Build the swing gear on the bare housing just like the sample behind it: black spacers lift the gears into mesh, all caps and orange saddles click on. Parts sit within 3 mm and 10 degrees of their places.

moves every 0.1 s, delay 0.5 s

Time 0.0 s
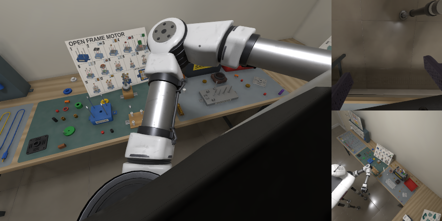C552 R577588279500600500414500449110e502540328 E470552

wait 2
R500501500e500498501
Re500495502
Re500492503
Re501490503
Re501489503
Re501488503
Re501488503
Re501488503
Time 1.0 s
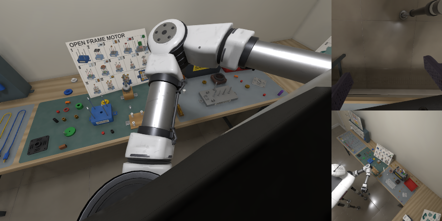C552 R577590279500600500414500449110e502542328 E470552

R500500500e501490502
R500499500e501493502
Re500495501
hold
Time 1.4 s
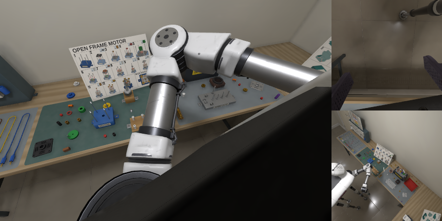C552 R577598279500600500414500449110e502545329 E470552

hold
hold
hold
R493503511
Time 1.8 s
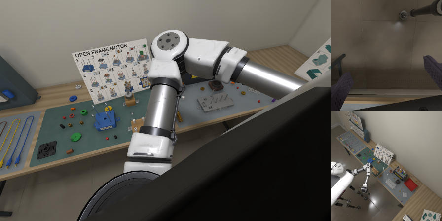C552 R577604279500600500414500449110e503547330 E470552

R484507523500501500495
R474513537500502500500
R468517545500503500474
R464520550500504500500
R463522552500505500460
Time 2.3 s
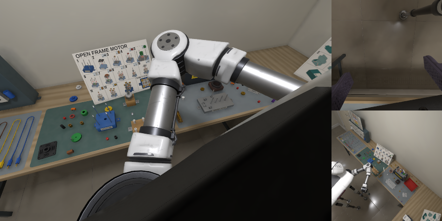C552 R577605280500600500414500449110e503547330 E470552

R462524554500505500470
R462526554501505500461
R463527553501505500500
R464528552501505501479
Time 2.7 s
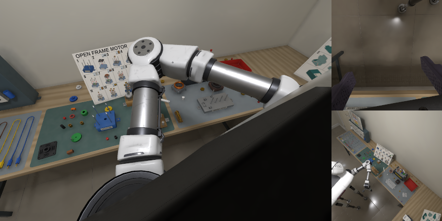C552 R566610295500600500412500452094e487552333 E470552

R464530551500505501500
R464531551500505500500
R464532551500504500500
R464532551501504500500
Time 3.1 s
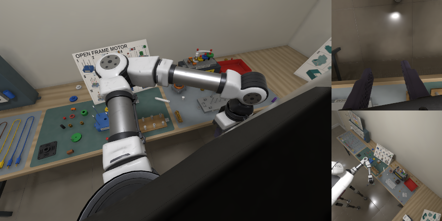C552 R549622319501600500409501459034e459564329 E470552

R465532550501504500500
R467532548501504500500
R472529540
R479524530
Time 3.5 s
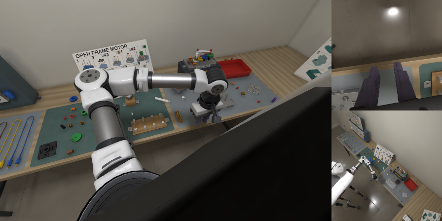C552 R536632337500600499406500465023e448569325 E470552

R489516517501501500500
R495510508
R499504503
hold
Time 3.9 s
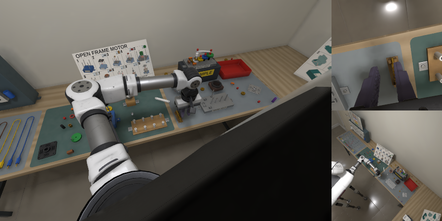C552 R522646356500600500405500470023e440576320 E470552

hold
hold
R500500500
R500501501
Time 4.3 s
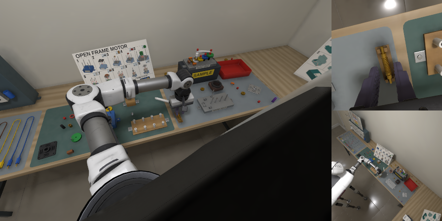C552 R517652362500600500404500471023e439579319 E470552

R500509505
R500517508e503513501
R500523509
R499524509
R500520505
R500514502500500500500
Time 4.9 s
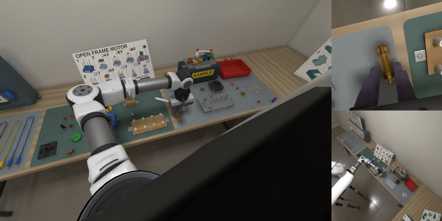C552 R517652363500600501404500471023e439579319 E470552

R500507500
hold
hold
R500500500500500500477
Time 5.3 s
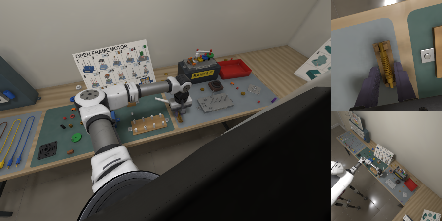C552 R517662366500600500404500471023e441585320 E470552

hold
hold
hold
hold
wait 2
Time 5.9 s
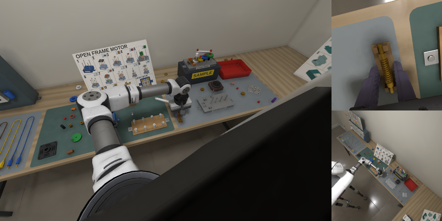C552 R517664367500600500404500471023e441587320 E470552

hold
R502486501
R507473503
R522464510
R537465517
R552474524
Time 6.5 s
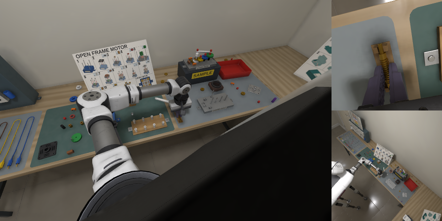C552 R517664366500600500404500471009e441587320 E470552

R559484527
R563490529
R562492529
R555494525
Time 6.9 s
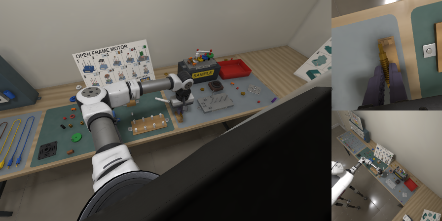C552 R520656368500600500404500471009e444583322 E470552

R544496520
R528499513
R515501507
R505502503
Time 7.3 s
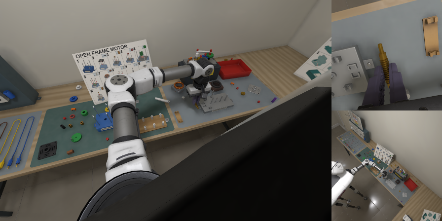C552 R542647379500600499404499471009e466579332 E470552

hold
hold
hold
R499508502
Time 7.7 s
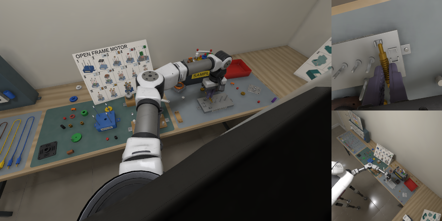C552 R561645387500600500404499471009e487579336 E470552

R498516503
R499521502
R500520501
R500518500
R500515499
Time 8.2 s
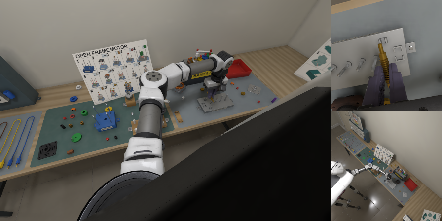C552 R562646388500600500404500471009e489579336 E470552

R500509500
hold
R500500500
hold
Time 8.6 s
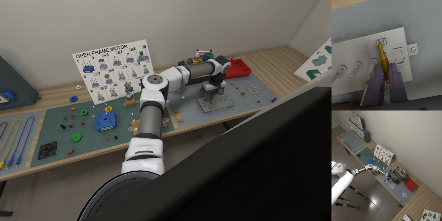C552 R562653389500600500404500471009e490583336 E470552

hold
hold
hold
R501500500
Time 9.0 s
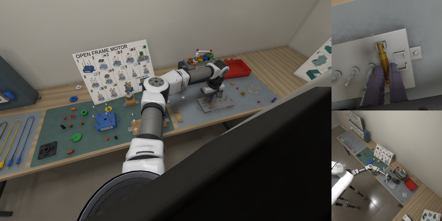C552 R562657389500600500404500471009e490585335 E470552

R501503500
R501506499
R500508499
R500508500
hold
R500502500
hold
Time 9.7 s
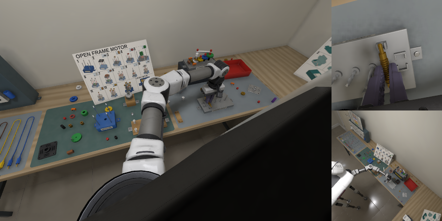C552 R562658389500600500404500471009e490585335 E470552

hold
R500501500499500500510
R500501500499500500505
hold
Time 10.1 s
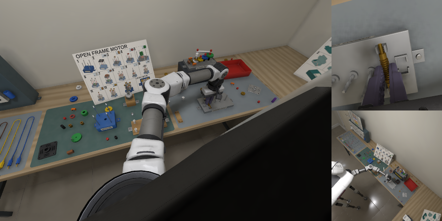C552 R562660389500600500404500471009e491586335 E470552

hold
R502494501
R502481501
R494467498501498500500
R483458493501495499500e473483501
R465464486500489500500e456486498
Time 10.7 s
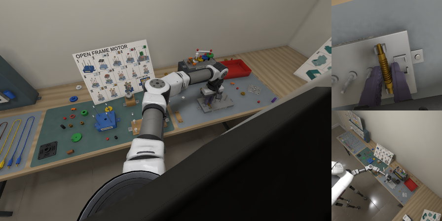C552 R562660388500600499404500471018e491586335 E470552

R450478480499483500500e440489492
R439490476499477500500
R436494474499474500500
R436494474499471500503
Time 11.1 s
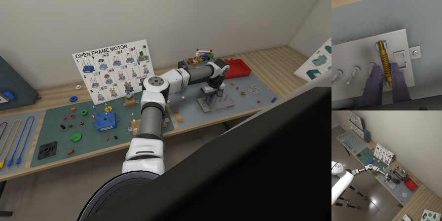C552 R560652388500600500405500470014e485581335 E470552

R436495474499468501500
R435497474499466501507
R435499474499464500500
R436501474499463500504e447501460
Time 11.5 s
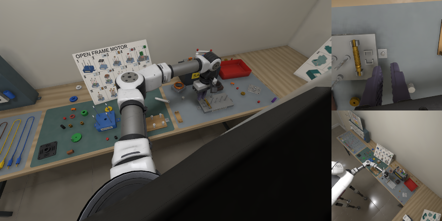C552 R544643381500600500413501451014e467578333 E470552

R437501475499462500500e451502457
R439501475499462500504
R440501476499462500500
R441501476499462501503
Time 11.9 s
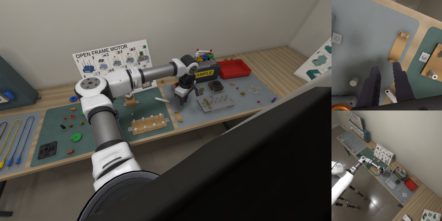C552 R518641370500600501441500419021e442575322 E470552

R442501476499462501500
R442501476499462500503
R442500477500462500500
R442500477500462500500e479502446
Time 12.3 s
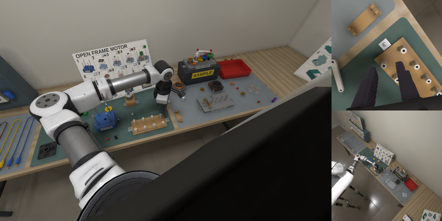C552 R493641360501600501489501401029e422575304 E470552

R442500476499463500500
R441501476499463500503
R439502476499463501500
R438504475500463501500
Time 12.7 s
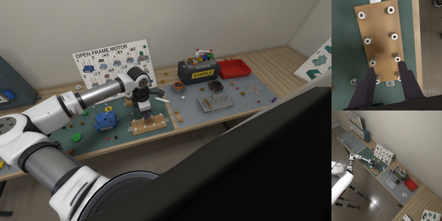C552 R470641350500600500541500409035e409574284 E470552

R437506475500464500500
R437507474500465500500
R437508475499467500500e501505461
R438508475500469501500e502505466
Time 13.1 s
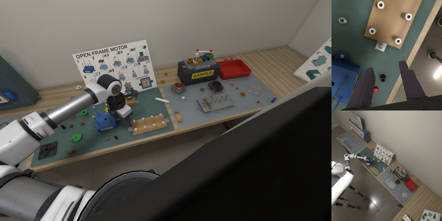C552 R446642340501600500582499442038e402575262 E470552

R438508475500472501500e503505470
R438508475500475500500
R440510476500478500500
R451513480500483500500
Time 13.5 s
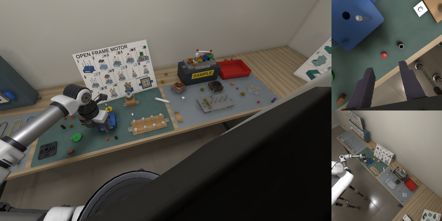C552 R421644330501600500599499490038e400575242 E470552

R469520487500490501500
R486521494500496501500
R495516499
R499507500
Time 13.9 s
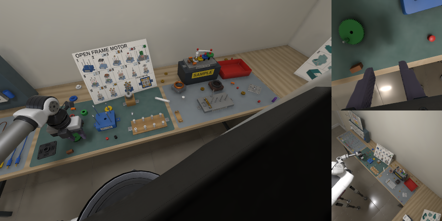C552 R396646319501600500595500530038e402576230 E470552

R500503500500500500500
hold
hold
hold
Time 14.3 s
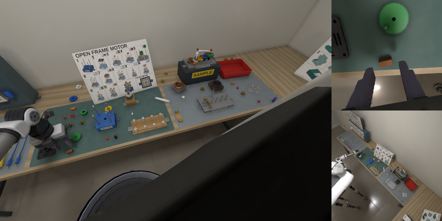C552 R382653313500600500589500545038e402579226 E470552

R503510497
R504520495
R503524495
R501518498
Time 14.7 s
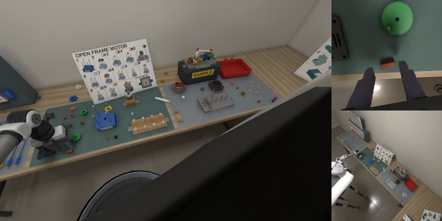C552 R382655313500600500589500546038e402580227 E470552

R500510499
hold
hold
R500500500500500500462
hold
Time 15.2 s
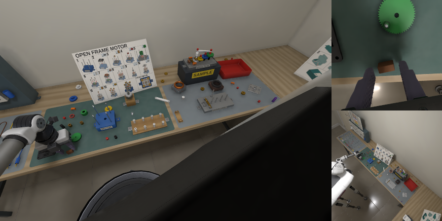C552 R383661312500600500589500546038e403583226 E470552

hold
hold
hold
hold
hold
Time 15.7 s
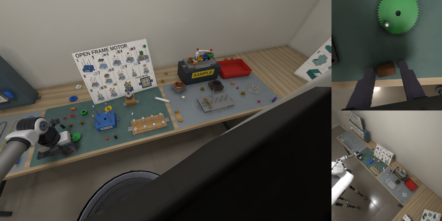C552 R383664312500600500589500546038e403584226 E470552

hold
R512498505500502500500
R525495511500504500500
R540492517499507500500e498499511
R550490521499510500500
R558489525500513500500
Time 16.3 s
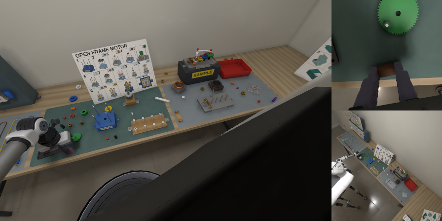C552 R383664312500600500589500546025e403584226 E470552

R560488526500514500500
R562488526500516499500
R562488526500517499500
R562489526500518499500e499500539
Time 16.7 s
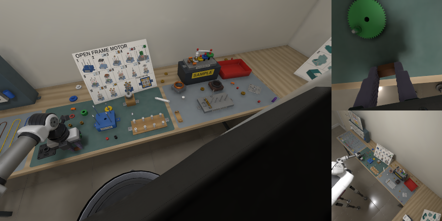C552 R394662316500600500592500539025e402584228 E470552

R562490526500519500500e502502546
R562490526500521500500
R562490526500521500500
R563493526500522499500
